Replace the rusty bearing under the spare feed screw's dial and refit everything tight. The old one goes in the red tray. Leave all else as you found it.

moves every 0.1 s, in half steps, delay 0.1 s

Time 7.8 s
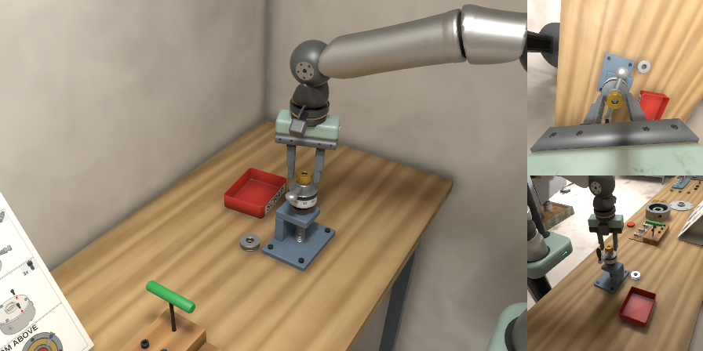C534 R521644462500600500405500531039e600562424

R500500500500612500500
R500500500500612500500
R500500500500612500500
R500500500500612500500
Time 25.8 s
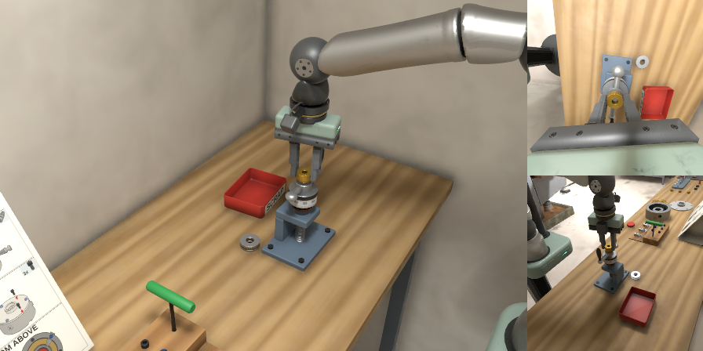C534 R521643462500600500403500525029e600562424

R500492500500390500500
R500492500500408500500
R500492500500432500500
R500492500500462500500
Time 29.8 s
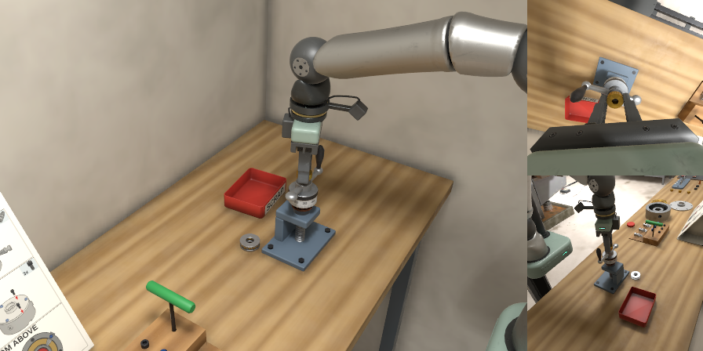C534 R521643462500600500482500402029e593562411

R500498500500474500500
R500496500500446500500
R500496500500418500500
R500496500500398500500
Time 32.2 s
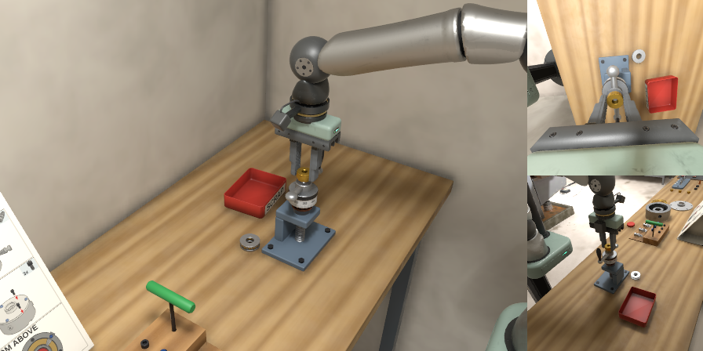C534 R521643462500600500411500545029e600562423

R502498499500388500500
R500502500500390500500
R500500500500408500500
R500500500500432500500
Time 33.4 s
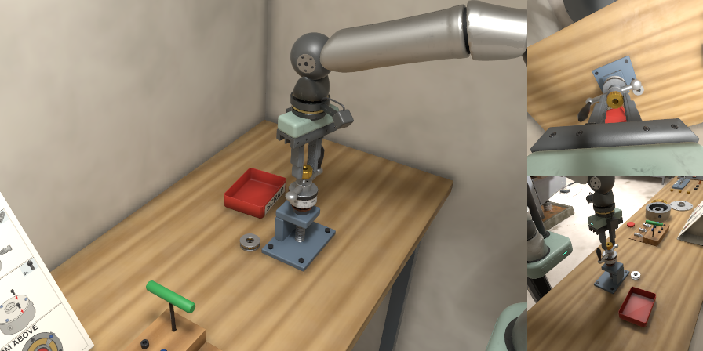C534 R521641462500600500424500436029e602562426

R497474497499506498500
R480476489499530498500
R458484478500556500500
R435502464500574500500
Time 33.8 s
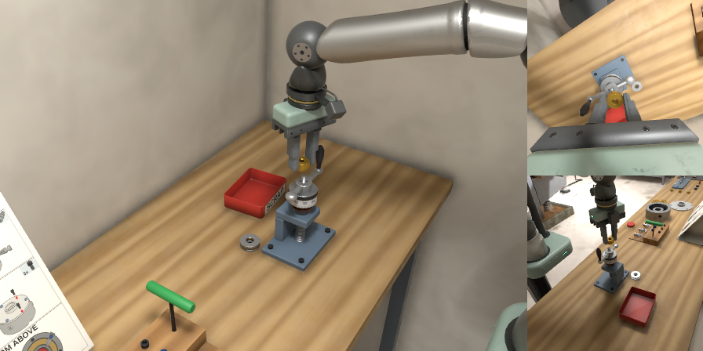C534 R518636461500600500414500448029e601562425

R418518454500582500500
R410530451500584500500
R412534450501582502500
R418548454501576502500
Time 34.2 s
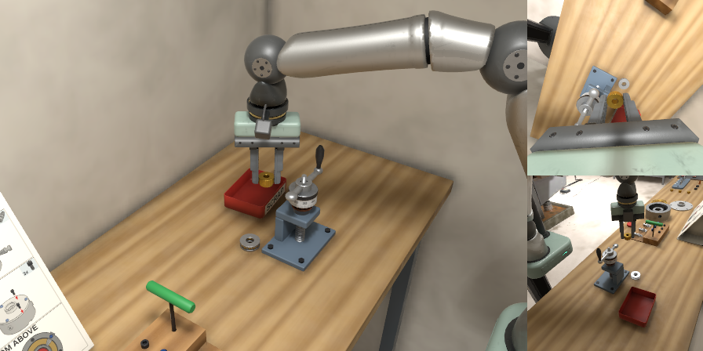C534 R501640451501600500400501507029e588568426

R429564460501566502500
R447582472500550500500
R466594482500534500500
R484602492501518502500
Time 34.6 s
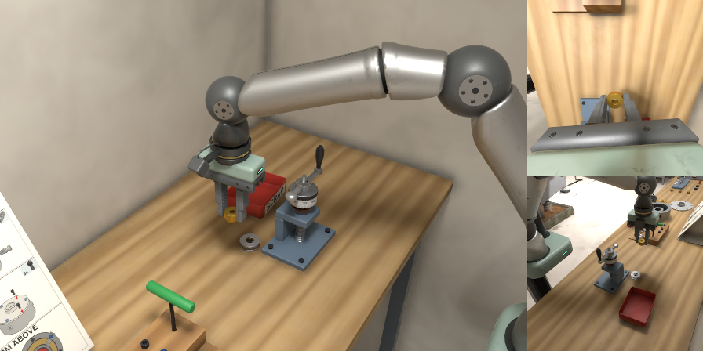C534 R487656443501600500413500549029e574576424

R495602498
R500590500e476522504
R500576500e477522501
R499556498
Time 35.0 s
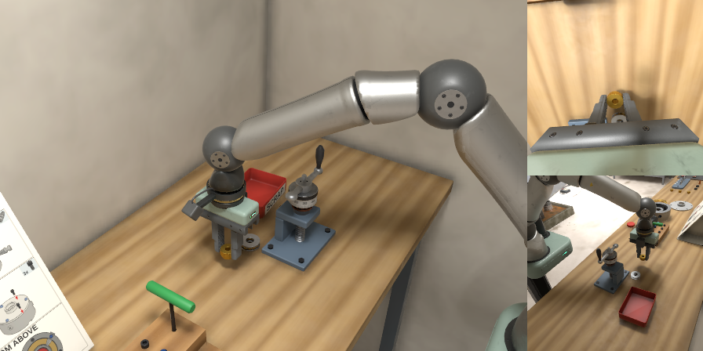C534 R485677442500600500416500554029e568582425

R500538500
R502518499
hold
hold
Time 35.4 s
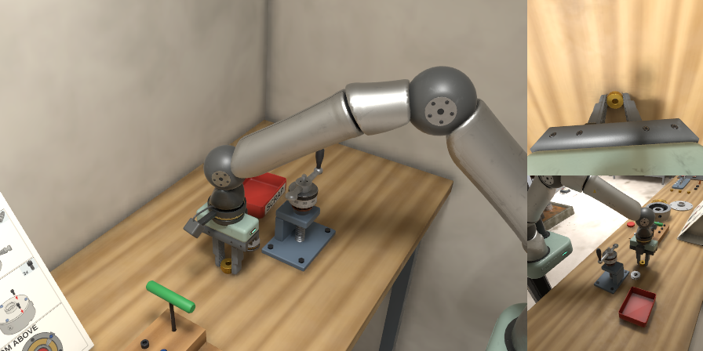C534 R486684442500600500415500553029e565584426

hold
R500500500500500500517
hold
hold
hold
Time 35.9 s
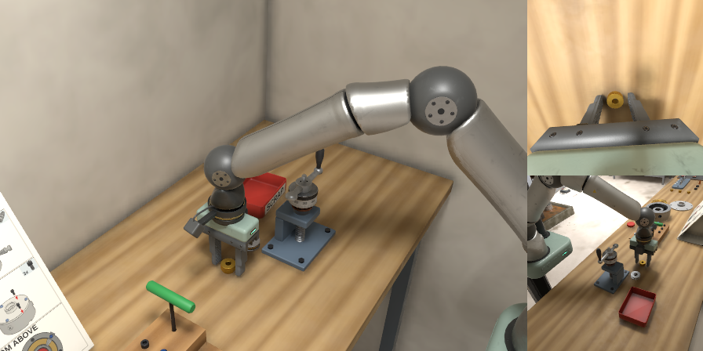C534 R486684442500600501415499553046e565584426

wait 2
R500480500
R500458500
R500426500
R501404502
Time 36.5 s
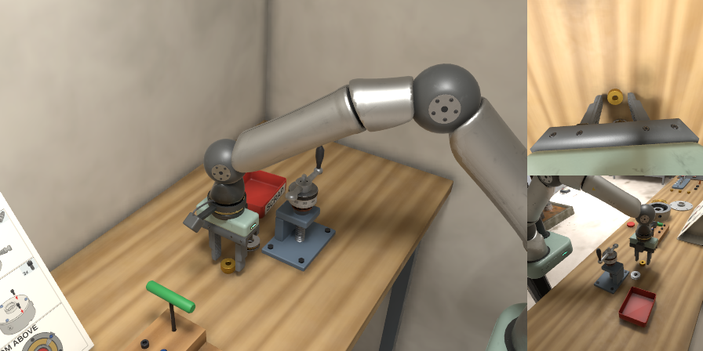C534 R486679442500600501416499553046e566583425

R511392506
R522394512
R540406522
R560420534
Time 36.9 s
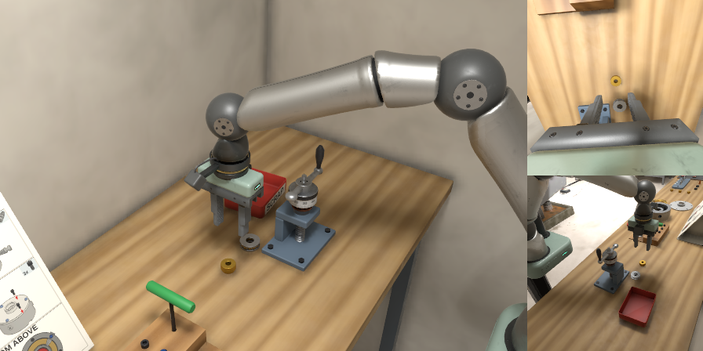C534 R488657443499600501415499553046e574576423

R577438544
R587454548
R591466551499500498500
R590474549
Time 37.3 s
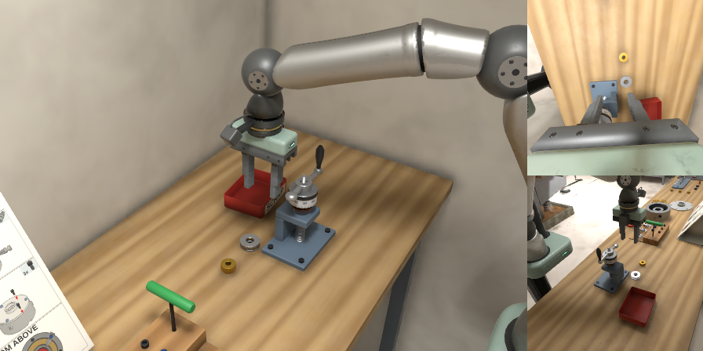C534 R504643452499600501415499553046e588567423

R576498542
R556524531
R531542517
R511542506
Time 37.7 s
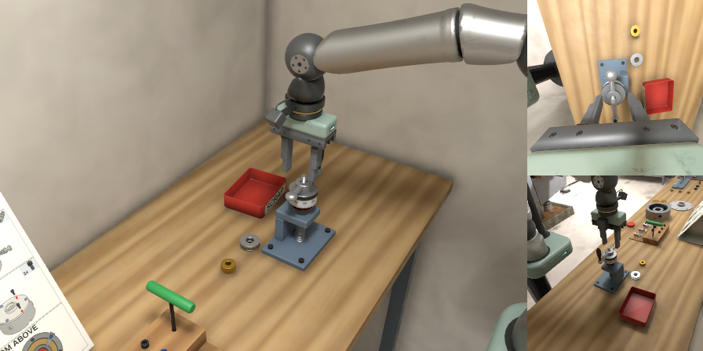C534 R520642461500600500415500553046e599562422

R500528500
R497512499
hold
hold
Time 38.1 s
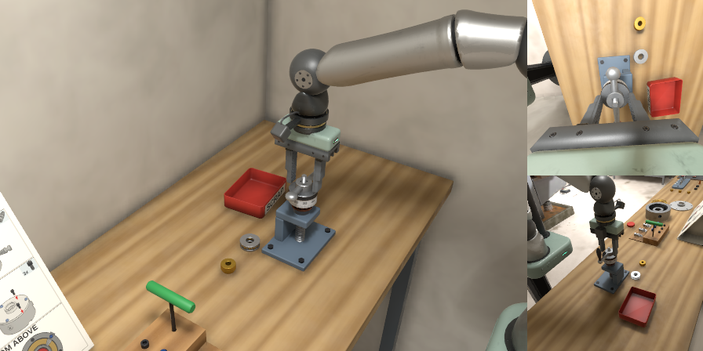C534 R521648462500600500415500553046e598563422

R500500500500500500460
R500500500500500500460
R500500500500500500466
hold
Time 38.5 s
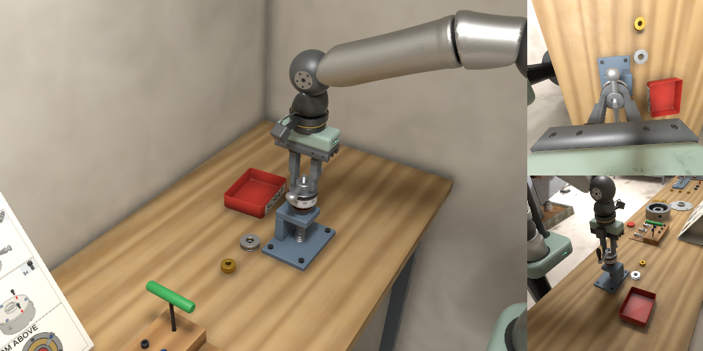C534 R521649462500600500415500553030e598563423

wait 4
R500484500
R500466500
R500452500
R500450494
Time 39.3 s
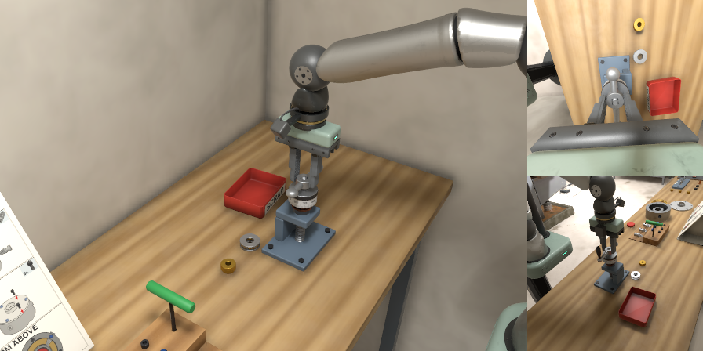C534 R521645462500600500415500553030e599562422

R502466464
R506486432
R510506409
R509524403
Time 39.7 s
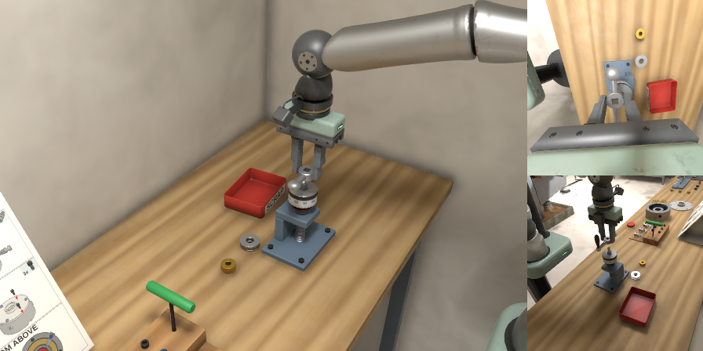C534 R522638455500600500416500553030e602560418

R509546407
R507564419
R505582444
R503596466
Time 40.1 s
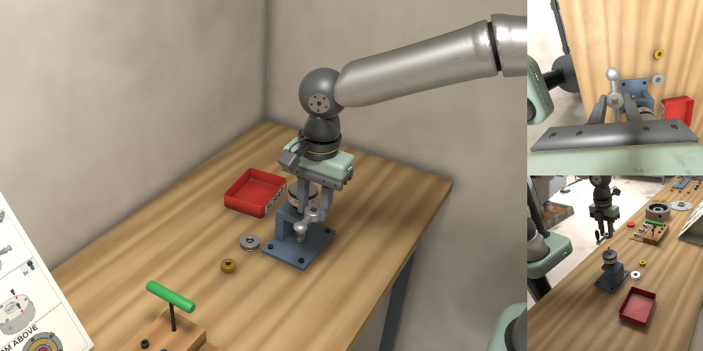C534 R524648435500600500416500554030e606558411

R503602486
R501602497
R500590500
R500574500
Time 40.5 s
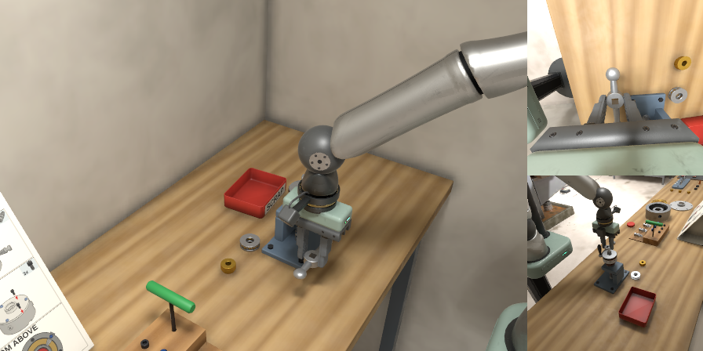C534 R525670430500600500415500553030e598561415

R502554499
R500536500
R500518500
hold
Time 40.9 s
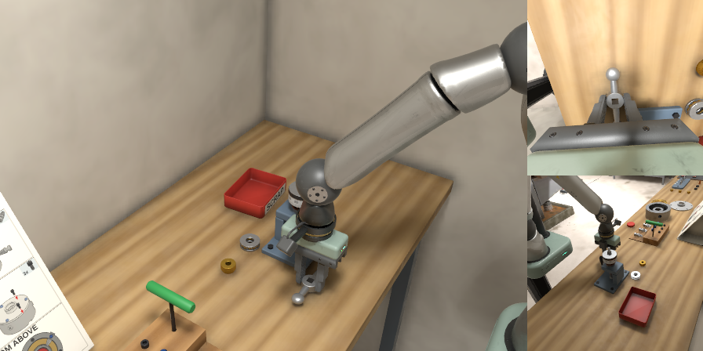C534 R525683430500600500415500553030e591564418

hold
R501500502500500500517
hold
hold
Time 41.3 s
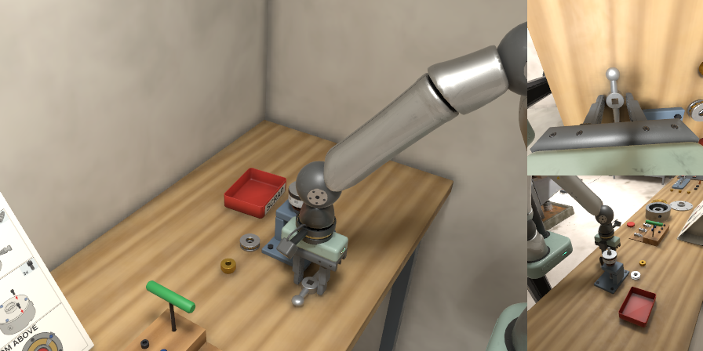C534 R525684430500600500416500553047e591565418

hold
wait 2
R500482500
R498460501500500500504
R499432509
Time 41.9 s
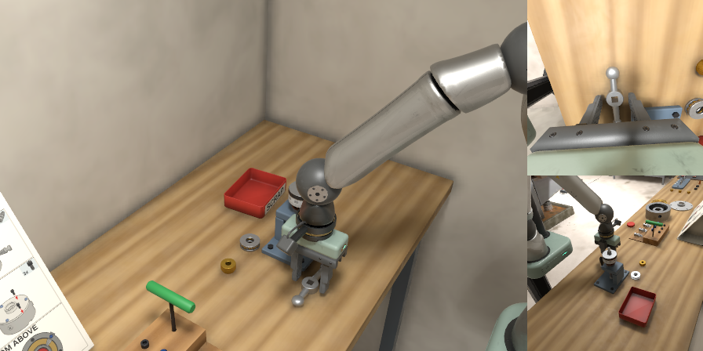C534 R525681430500600500415500553047e592564418

R499414518500500500505
R497404525
R497404529500500500504
R497404534
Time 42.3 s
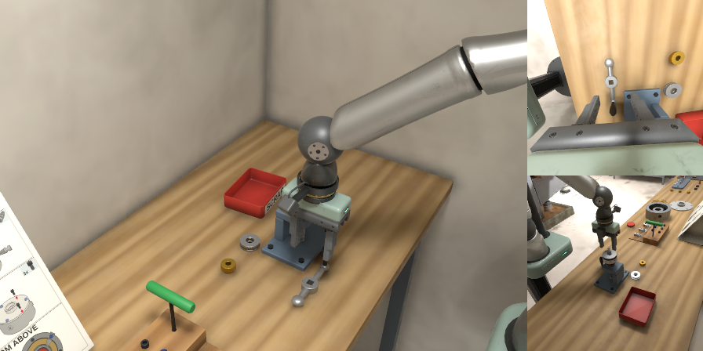C534 R524662435500600500416500554060e600560415

R497406538500500500505
R496412547
R494424559499500498505
R491448577
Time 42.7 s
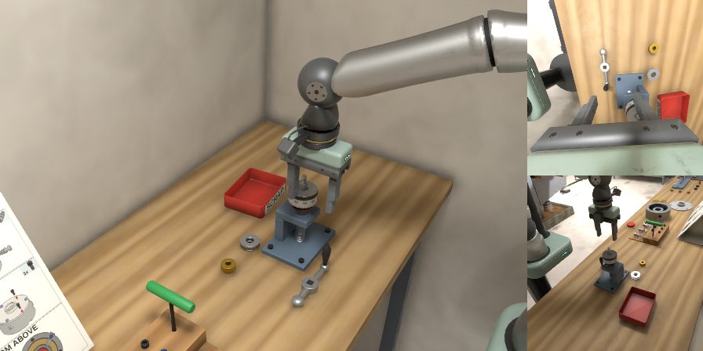C534 R523642444500600500415500553070e605559414

R491480588
R494522574
R497556549
R497566525
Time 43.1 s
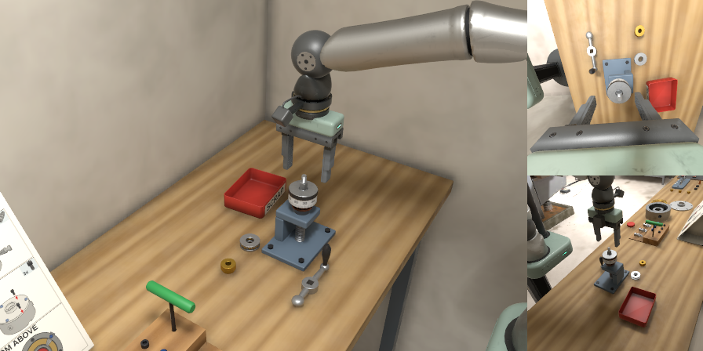C534 R522641460500600500415501553070e601561420

R499560507501500502503
R500546500
R500534500
R500520500
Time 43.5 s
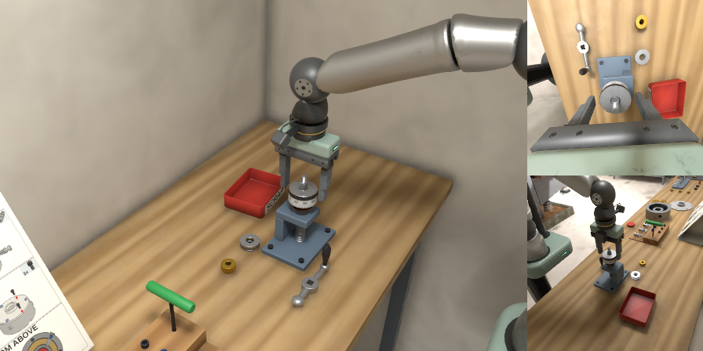C534 R521653462500600500415500553073e597563423

R499508498
hold
R500500500
R500500500500500500460
R500500500500500500460
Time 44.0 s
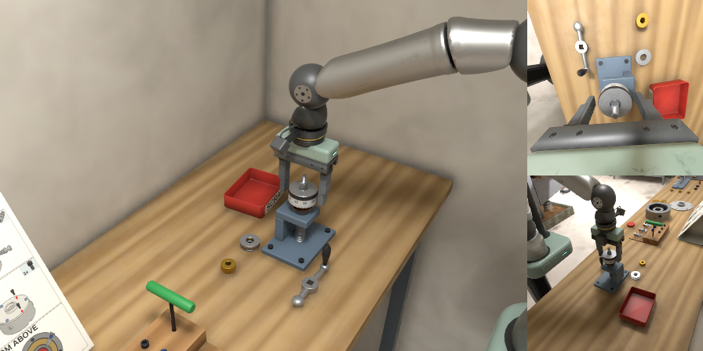C534 R521655462500600500415500553073e597563424

R500500500500500500460
R500500500500500500490
R500500500500500500490
R500500500500500500490
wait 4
R500482500
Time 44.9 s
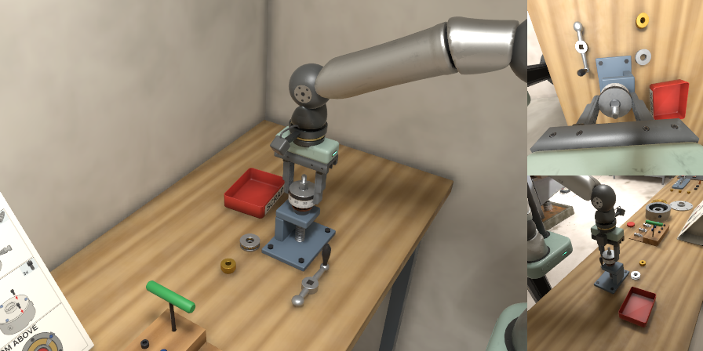C534 R521655462500600500416500554054e597563424

R500462500
R500446500
R499442498
R499440498
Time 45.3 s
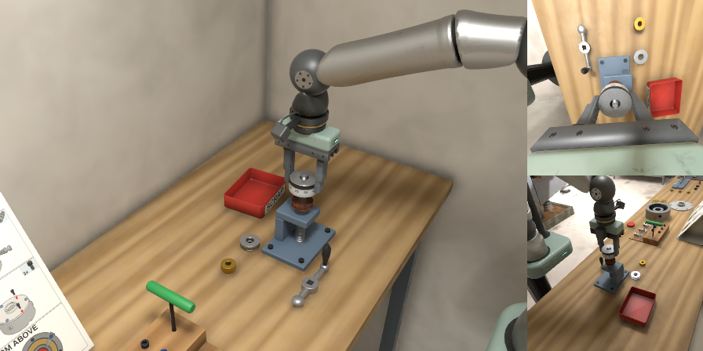C534 R521647462500600500415500553054e598563423

R503444503
R521468524
R543494545
R555520559
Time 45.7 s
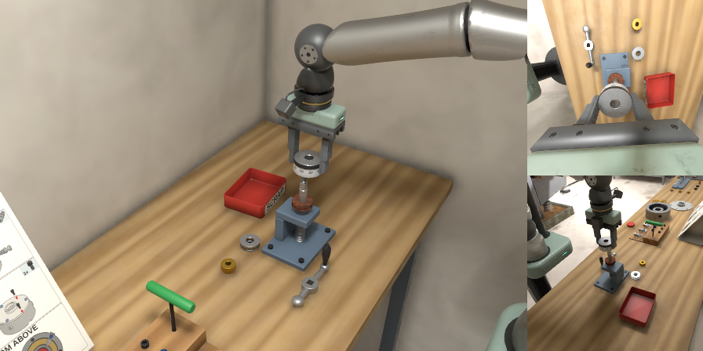C534 R524638466500600500415500553054e601561422

R559536562
R557552563
R552562556
R539574542
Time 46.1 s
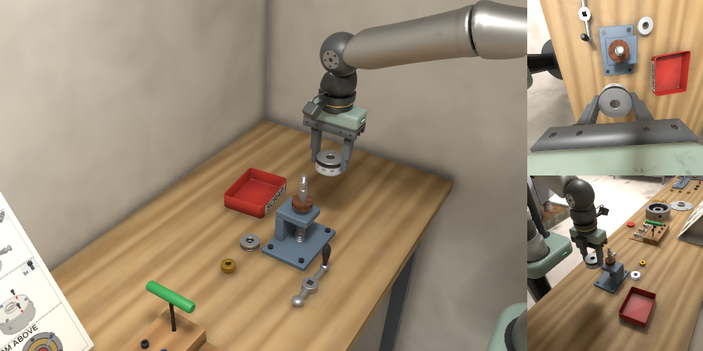C534 R537648479500600500415500553054e604561425

R528584530
R515594515
R504594505
R500582500
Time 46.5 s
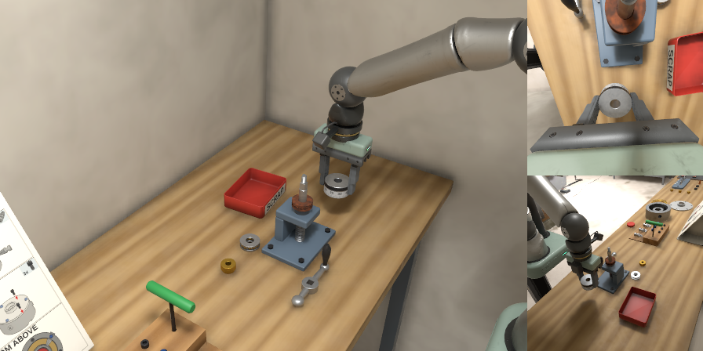C534 R542668485500600500415500553054e601564431

R502566499
R502548499
R499534498
R497516499
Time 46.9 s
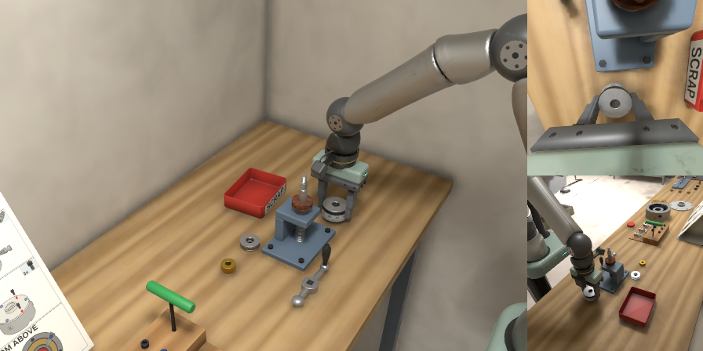C534 R542682485500600500416500554054e597568437

hold
hold
R502500499500500500518
hold
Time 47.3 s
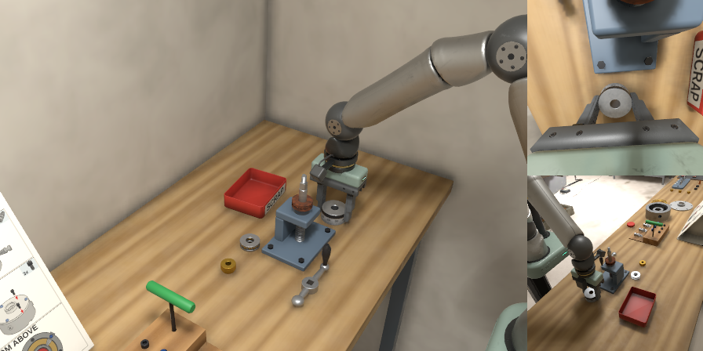C534 R542683485500600500416500553054e596569438

hold
hold
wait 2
R500474500
R497446499500500500497
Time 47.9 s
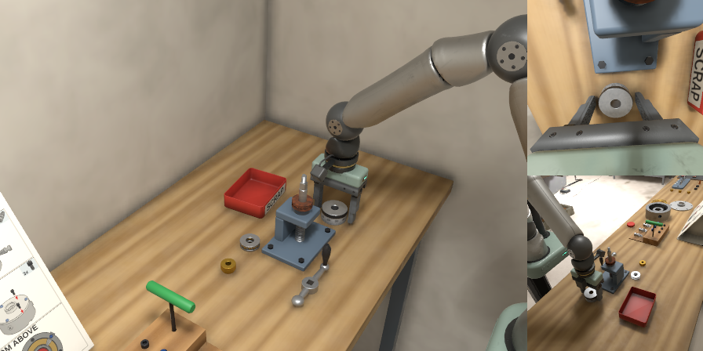C534 R542683484500600500416500554072e596569438

R487426486
R473422472500500500495
R464422461
R459426454499500498497
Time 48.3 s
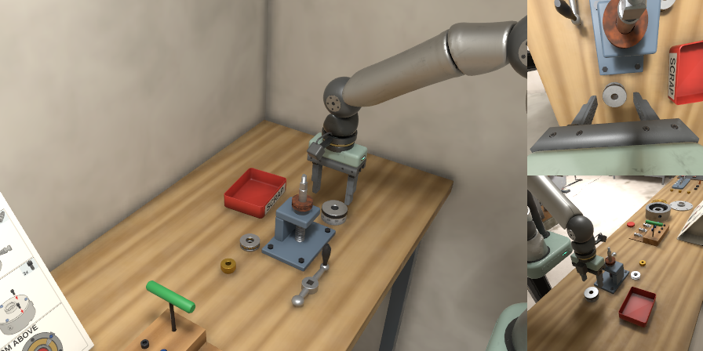C534 R538667480500600500415499553065e600565432

R456428453
R456428453500500500496
R456428453
R456434453
